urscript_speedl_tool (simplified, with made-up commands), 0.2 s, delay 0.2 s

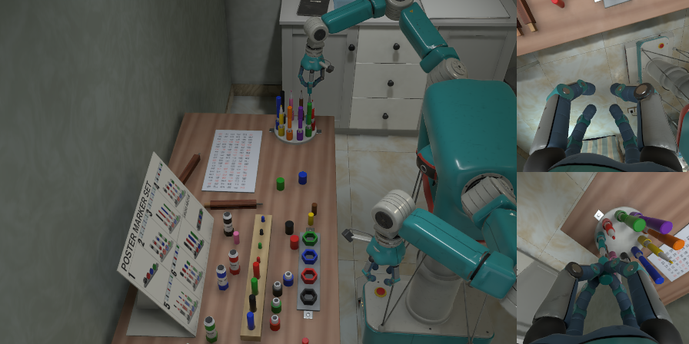R 150 1069 1607, -5 100 -1, -99 -5 14, 10, tips 0 -7 121, 11 0 122, 0 16 123, -11 0 122. L 249 1021 738, 0 100 -1, -44 1 90, 31, tips 0 22 123, 22 0 123, 0 -22 123, -22 0 123. Base. Camera 1259, -3 68 73, 100 4 0

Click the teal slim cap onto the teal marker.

right: speedl(in_tool([-0.001, -0.002, 0.079, 0.00, 0.00, 0.00]), a=5)
right: rq_move(255)
right: set_thumb([0.000, 0.000, 0.000])
right: set_index([0.000, 0.000, 0.000])
right: set_middle([0.000, 0.000, 0.000])
right: set_ring([0.000, 0.000, 0.000])
left: speedl(in_tool([0.000, 0.000, 0.000, 0.00, 0.00, 0.00]), a=5)
left: rq_move(192)
left: set_thumb([0.000, 0.000, 0.000])
left: set_index([0.000, 0.000, 0.000])
left: set_middle([0.000, 0.000, 0.000])
left: set_ring([0.000, 0.000, 0.000])
set_base([0.000, 0.000, 0.00])
